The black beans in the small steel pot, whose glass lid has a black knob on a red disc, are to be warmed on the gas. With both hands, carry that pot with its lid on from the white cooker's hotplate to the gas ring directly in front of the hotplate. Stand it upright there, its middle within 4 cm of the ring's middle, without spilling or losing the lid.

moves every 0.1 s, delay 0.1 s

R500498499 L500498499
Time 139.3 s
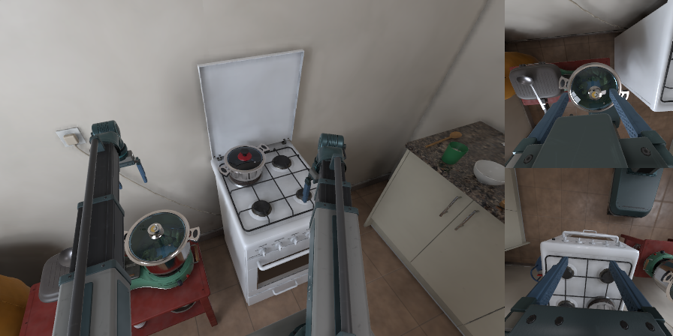C545 R557681390500600500407500464080e552618365 L384681406500600500593500536080e394618382

R504498504502500498500 L499498499500500501500
R510498512505501496500 L499498498501501504500
R519497522508502492500 L499498498501502507500
R527495532512503489500 L499497498501503509500
R531492538514503488500 L500496498501504511500
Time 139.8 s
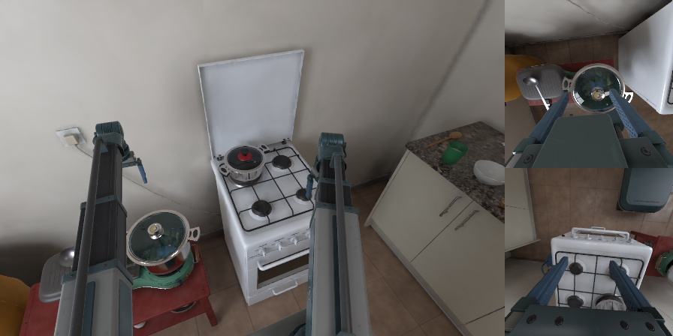C545 R564680400511599511407514467080e553618368 L384680406491600501594508534080e398618381

R532489539515502487500 L503495498502504512500
R531486539515501487500 L504494499502505512500
R529483539515501488500 L505493499502505511500
R528480539515500488500 L505492501502505511500
R527477538515499488500 L505490501502505511500
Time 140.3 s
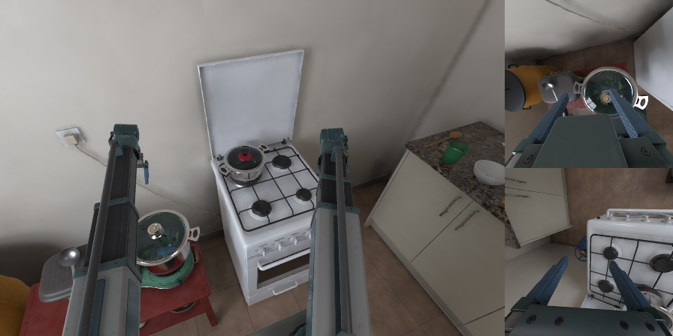C545 R580673421532588536412542476080e555618374 L386678406471596506593526526080e412618378

R524475537515498488500 L506489502502506511500
R522473536515498488500 L507489502503506511500
R519472535514497488500 L508489503503506511500
R517470535514496488500 L508488505503507511500
R514469535514496489500 L509487506502507511500
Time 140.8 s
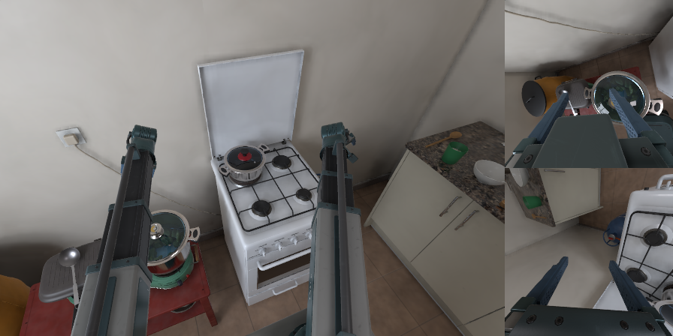C545 R592660441546567558425564486080e558618380 L390673408454587514588544517080e424618374

R511468534514495490500 L510486506503507511500
R508467532514494489500 L511485506503507510500
R506466531514493489500 L512484506503507510500
R502466530513493490500 L513483508503507510500
R499466529513492490500 L515482508503508511500
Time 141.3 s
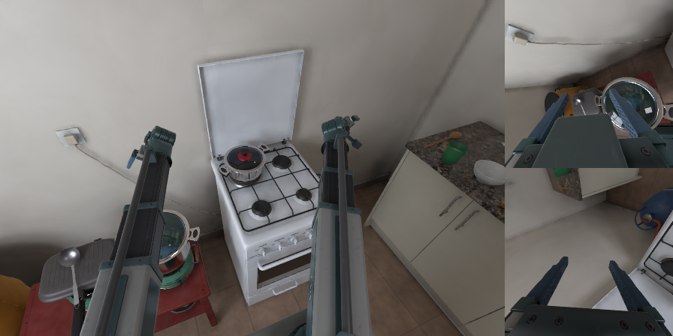C545 R596644459549542577439579496080e560618386 L396666413440576525580560509080e437618371

R496466528512491490500 L515482509503508511500
R494467526512491490500 L517482509504508510500
R490468526512490490500 L518481510504508510500
R487469524511489491500 L520481510504509510500
R485470523510488491500 L521480510503509510500
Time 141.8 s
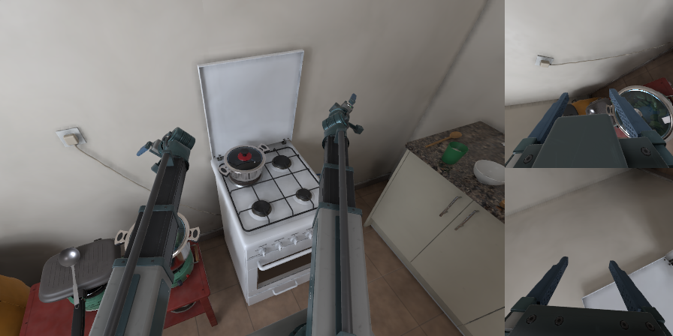C545 R592629474539517590454588504080e562618392 L405657418432562539568574502080e449618368

R483471521510488491500 L522480510503509510500
R480473519509488491500 L524479511503509510500
R479475518508487491500 L525479511504509510500
R476477516508486491500 L527478511504509510500
R475480514507486492500 L528479511504509510500
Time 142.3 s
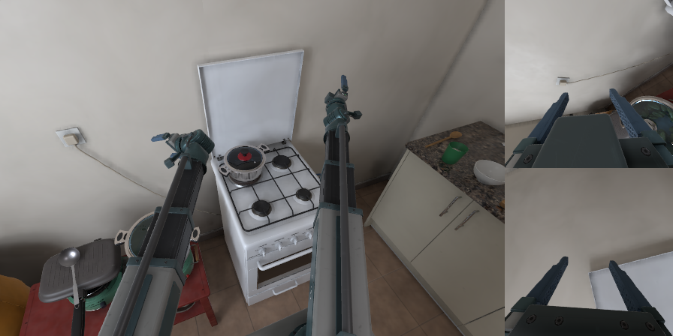C545 R581616485518497598467594509080e564618399 L419647425429546554553585496080e462618365

R473483513506486492500 L530479511504510510500
R472485512505486492500 L531479510504510510500
R471488509505485493500 L532479510504510510500
R469490507504484493500 L535478510504510510500
R469493505503484492500 L536479509504510510500
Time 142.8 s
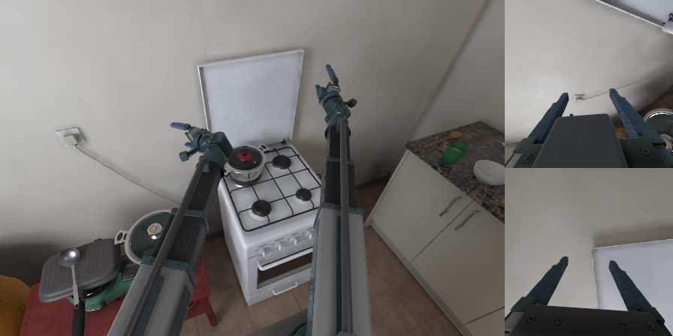C545 R566610492491487599478597510080e566618405 L436637431434530569535593494080e474618363

R469496504502484492500 L537479509504510509500
R469498502501484493500 L538479508504510510500
R469501500501484493500 L539479508504510510500
R470504498500484493500 L541480507504510509500
R471506496499483493500 L542480506504510509500
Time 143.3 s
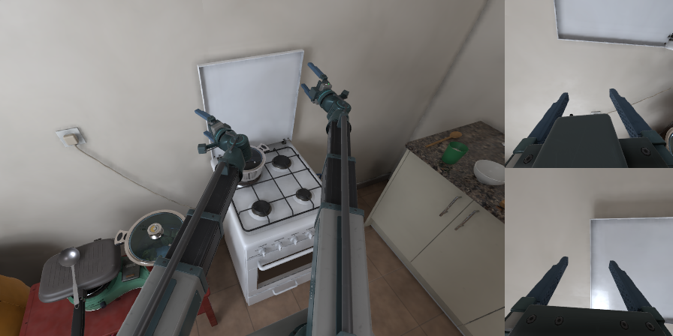C545 R550611493461489592488599507080e569618411 L457627436443514581518598495080e486618360

R472509494498483493500 L542480505504511510500
R473511492497484493500 L540481504504510510500
R476511491497486494500 L534483503503508508500
R482509491498489495500 L526486502503507506500
R489505493498493497500 L514491501502504504500
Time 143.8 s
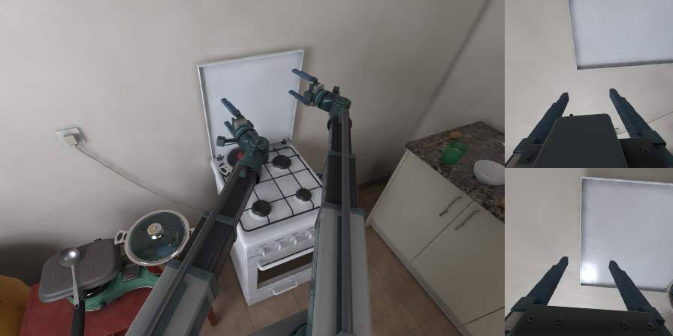C545 R538617490438499578499600501080e570618416 L477619439456501590502600499080e496618358

L505495499
R498498497500499499500
hold
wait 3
L499498497
L498497497
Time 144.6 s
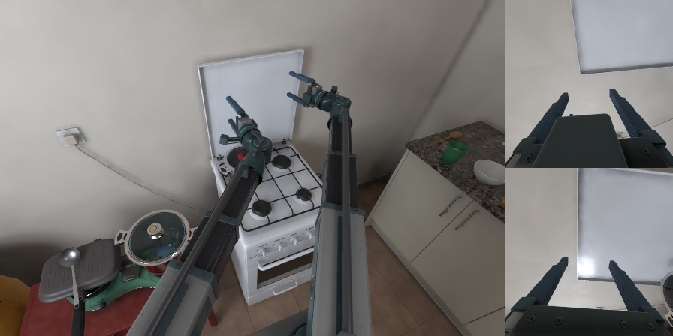C545 R537618489436500576500600500080e571618416 L478618439457500590500600500080e497618358

hold
hold
hold
R500499499 L499499498
R499503499e501505501 L499503498e500505500
R499509498e500512501 L499510498e500512500
